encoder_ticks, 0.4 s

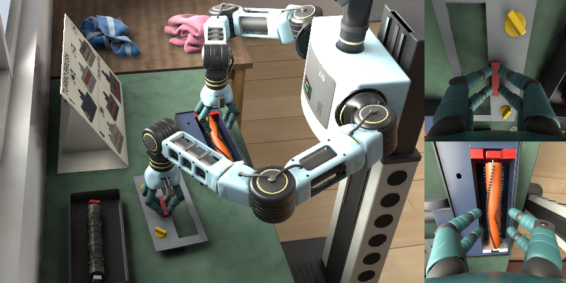R joints 69 47 -71 129 -96 103 74, 342 -133 890, -6 -2 -100, -99 -11 6, 44, tips 19 -30 131, 19 30 131, -19 30 131, -19 -29 131. L joints 77 28 -82 83 -102 90 60, 523 110 837, 0 0 -100, 99 11 0, 7, tips 19 12 130, 19 -11 131, -19 -11 131, -19 12 130. Torso joints 633. Base. Camera 629 1159 1905, -16 -76 -63, -98 18 4
2831,2579,1243,3517,954,3224,2886,44,19,-30,131,19,30,131,-19,30,131,-19,-29,131,2919,2365,1114,2987,887,3072,2732,7,19,12,130,19,-11,131,-19,-11,131,-19,12,130,633,0,0,2048

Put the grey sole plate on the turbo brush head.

2831,2579,1243,3517,954,3224,2886,44,19,-30,131,19,30,131,-19,30,131,-19,-29,131,2966,2367,1144,2999,924,3132,2739,0,19,-14,115,19,28,102,-19,28,102,-19,-25,104,633,0,0,2048
